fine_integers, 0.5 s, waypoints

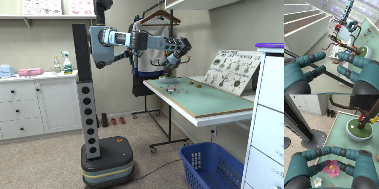R 454 -279 978, -21 67 -72, 95 31 1, 0, tips 19 -6 107, 19 5 107, -19 9 109, -19 -10 108. L 423 198 1097, 42 -89 17, -32 -32 -89, 24, tips 18 20 109, 19 -20 109, -19 -20 109, -19 20 109. Base. Camera -69 -1425 1168, 27 92 -29, 96 -29 -3
45403,-27933,97821,-14373,-19893,-5949,0,1858,-607,10743,1857,542,10732,-1857,934,10873,-1857,-1028,10815,42282,19791,109748,8567,-18278,24042,2369,1849,2021,10906,1857,-1968,10858,-1857,-2018,10885,-1857,2009,10912,0,0,0

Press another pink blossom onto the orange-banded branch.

42983,-19025,107071,-14097,-19902,-5898,0,1858,-718,10763,1857,552,10723,-1857,680,10700,-1857,-760,10707,42261,19808,109753,8583,-18287,24034,2312,1849,2031,10911,1857,-1987,10870,-1857,-1959,10894,-1857,2028,10922,0,4,-3
